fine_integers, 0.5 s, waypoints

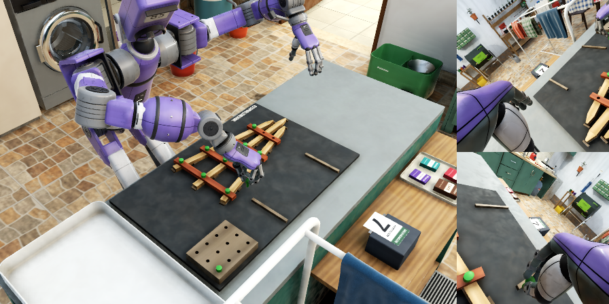R 617 -60 98, 2 1 -100, 85 53 2, 4, tips 15 37 123, 24 54 124, 6 58 125, -10 43 56. L 472 387 229, 0 0 -100, -97 25 0, 96, tips 15 12 123, 21 -106 124, 4 -106 125, -13 -107 122. Base. Camera 1214 -783 1007, -52 55 -65, 73 68 0
61711,-6048,9750,15142,27400,301,415,1544,3677,12309,2430,5368,12448,606,5817,12455,-992,4282,5560,47165,38749,22879,19265,-24800,-12,9600,1509,1200,12309,2107,-10566,12423,401,-10620,12530,-1250,-10689,12154,0,0,0

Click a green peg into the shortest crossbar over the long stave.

55482,4839,9672,12293,28903,566,0,1701,5280,11675,2210,4602,12129,566,4895,12010,-991,4329,5567,47192,38684,22932,19267,-24803,-3,9600,1509,1200,12309,2107,-10566,12423,401,-10620,12530,-1250,-10689,12154,17,-15,0
